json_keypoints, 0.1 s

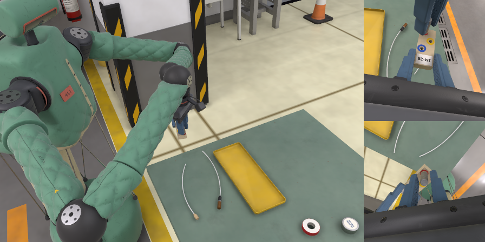R 639 -140 220, 0 0 -100, -24 -97 0, 22. L 612 -86 196, 29 -80 -53, -94 -34 0, 31. Camera 868 -980 984, -20 74 -64, 98 19 -9
{"right": {"points": [639.0, -139.8, 339.6, 643.5, -119.3, 219.7, 633.6, -159.8, 219.6]}, "left": {"points": [577.5, 9.9, 260.2, 587.7, -94.2, 196.1, 636.0, -76.9, 196.2]}}

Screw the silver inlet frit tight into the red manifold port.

{"right": {"points": [639.3, -139.4, 339.5, 633.2, -119.2, 219.5, 644.2, -159.4, 219.4]}, "left": {"points": [577.8, 9.9, 260.4, 602.7, -89.0, 196.4, 621.6, -82.3, 196.4]}}
